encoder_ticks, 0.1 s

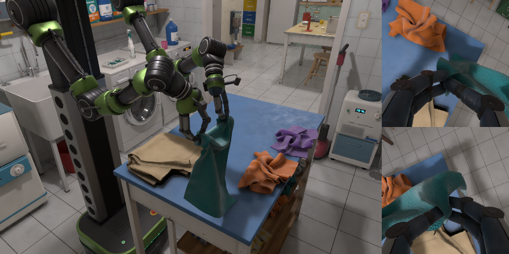R joints -2 32 92 37 -92 116, 702 -139 1174, 27 -1 -96, -30 -95 -8, 0, tips 0 -8 141, 12 10 144, -12 9 144. L joints -15 34 89 28 -83 127, 701 16 1175, 27 0 -96, 35 -93 9, 0, tips 0 6 141, 12 -6 143, -12 -6 143. Torso joints 780. Base. Camera 1110 -744 1638, -51 70 -51, 82 57 -3
2029,2415,3094,2463,996,3373,0,0,-8,141,12,10,144,-12,9,144,1882,2435,3056,2371,1098,3493,0,0,6,141,12,-6,143,-12,-6,143,780,0,0,2048

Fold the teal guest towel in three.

2011,2432,3149,2457,976,3398,0,0,14,128,12,-8,135,-12,-9,135,1895,2444,3123,2374,1053,3482,0,0,-15,128,12,10,135,-12,11,134,780,0,0,2048
